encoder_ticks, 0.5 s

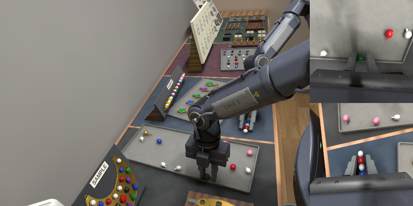R joints 27 37 53 124 -28 31 -50, 349 -11 857, -2 57 -82, 100 4 0, 23. L joints -2 17 -5 115 -24 51 -74, 393 253 861, 0 0 -100, -100 -4 0, 23. Torso joints 426. Base. Camera 205 719 1440, 49 -69 -53, -85 -50 -14
2361,2466,2651,3459,1730,2402,1480,23,2025,2236,1996,3351,1770,2626,1206,23,426,0,0,2048

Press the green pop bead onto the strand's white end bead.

2361,2466,2651,3459,1730,2403,1480,23,1993,2214,1988,3336,1785,2668,1338,21,426,0,0,2048
